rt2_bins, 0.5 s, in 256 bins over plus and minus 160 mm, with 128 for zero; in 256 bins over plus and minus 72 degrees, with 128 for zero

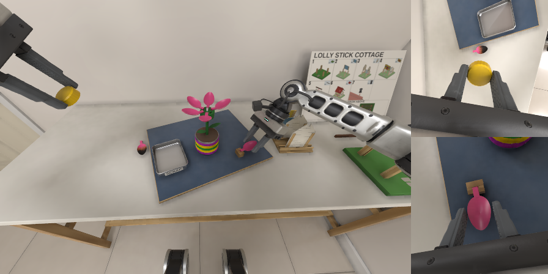R 455 -169 46, -18 43 -88, 92 39 0, 41. L 361 266 298, 38 -20 -90, -91 9 -40, 36. Base. Head 0 45. Camera 121 0 421, 70 0 -71, 0 -100 0

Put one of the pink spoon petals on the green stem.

0 128 128 128 128 128 127 173 128 128 128 128 128 128 194 128 128 128 128 128
